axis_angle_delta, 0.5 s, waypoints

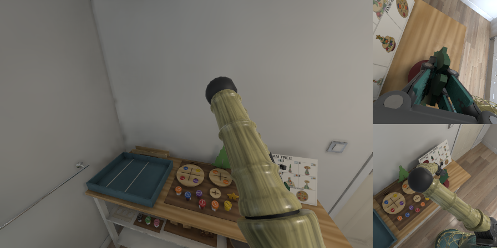R 311 -754 188, -49 -27 -83, -73 66 21, 6. Camera 132 -45 828, 81 -43 -40, -47 -88 0

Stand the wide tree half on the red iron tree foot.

position: -0.9 0.7 0.2; rotation: -0.68 -0.74 0.01 4.6; gripper: 0.0
